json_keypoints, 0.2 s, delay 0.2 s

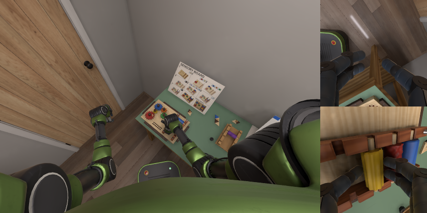R 416 -175 49, 27 -40 -88, 57 -67 48, 32, tips 0 -25 145, 12 24 146, -12 24 146. L 558 303 117, 0 0 -100, 100 -3 0, 27, tips 0 22 145, 12 -22 146, -12 -22 146. Base. Camera 98 -10 1025, 48 -8 -87, -16 -99 0
{"right": {"points": [383.5, -126.8, 154.4, 400.8, -157.2, 36.7, 430.7, -192.0, 61.6], "thumb": [0.0, -25.1, 145.1], "index": [11.5, 24.1, 146.1], "middle": [-11.5, 24.4, 146.5]}, "left": {"points": [558.1, 302.5, 236.8, 581.9, 301.8, 116.8, 535.0, 303.3, 116.7], "thumb": [0.0, 22.4, 145.2], "index": [11.5, -21.7, 146.3], "middle": [-11.5, -21.5, 146.5]}, "base": [0.0, 0.0, 0.000]}

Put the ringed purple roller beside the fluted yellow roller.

{"right": {"points": [378.0, -162.7, 209.4, 386.1, -194.0, 91.0, 405.1, -235.7, 114.5], "thumb": [0.0, -24.3, 144.9], "index": [11.5, 23.3, 146.2], "middle": [-11.5, 23.0, 146.4]}, "left": {"points": [558.1, 302.3, 236.8, 581.7, 301.6, 116.9, 535.1, 303.1, 116.8], "index": [11.5, -21.2, 146.2], "middle": [-11.5, -21.0, 146.6]}}
